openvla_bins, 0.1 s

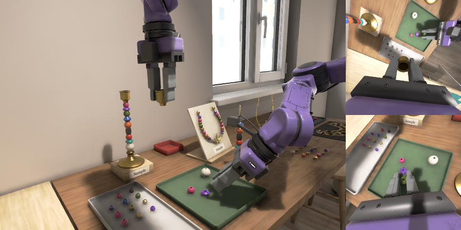R 114 167 551, -64 67 38, 31 -22 92, 20. L -24 -45 509, 4 98 22, 82 9 -57, 30. Base. Camera 332, -5 -98 -22

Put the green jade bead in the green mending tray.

128 130 128 128 128 128 43 128 128 128 128 128 128 0 128 128 128
